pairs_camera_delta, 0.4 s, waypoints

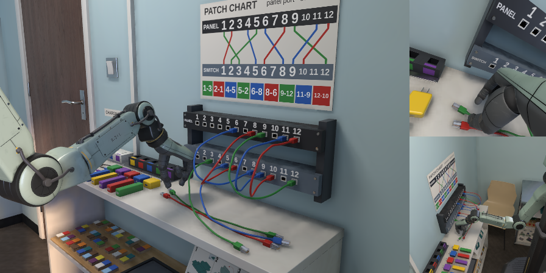R -92 142 1102, -6 94 33, 90 -9 44, 13, tips 19 34 149, 20 78 150, 8 52 90, -14 49 79. Base. Camera 411, 0 -98 -20

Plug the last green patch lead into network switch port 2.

position x=-4 y=+21 z=+26 rotation rx=-0.2 ry=-0.3 rz=-0.3 grip=+1 thumb thumb_x=+0 thumb_y=+0 thumb_z=+0 index index_x=+0 index_y=+0 index_z=+0 middle middle_x=+0 middle_y=+0 middle_z=+0 ring ring_x=+0 ring_y=+0 ring_z=-1 | base forward=+0 left=+0 turn_left=+0.0
